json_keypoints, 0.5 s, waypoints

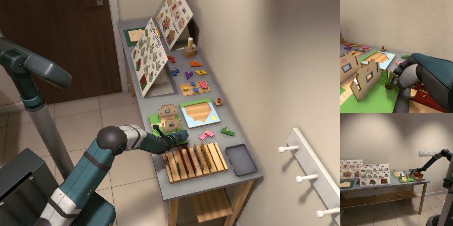R 77 699 860, -41 46 -79, 65 76 11, 0, tips 16 38 124, 20 54 125, 2 53 124. Base. Camera 549 -58 2072, -37 53 -76, 81 58 1
{"arm": {"points": [126.1, 643.9, 954.6, 70.4, 691.7, 859.1, 83.4, 706.9, 861.2], "thumb": [16.0, 38.1, 123.9], "index": [20.3, 53.7, 125.4], "middle": [2.5, 52.7, 124.3]}, "base": [0.0, 0.0, 0.000]}

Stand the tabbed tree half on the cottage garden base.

{"arm": {"points": [125.7, 644.4, 953.7, 64.3, 684.8, 856.9, 89.3, 714.1, 861.0], "thumb": [14.9, 30.1, 123.9], "index": [20.5, 63.6, 125.3], "middle": [3.4, 63.6, 125.2]}, "base": [-0.1, 0.0, 0.000]}
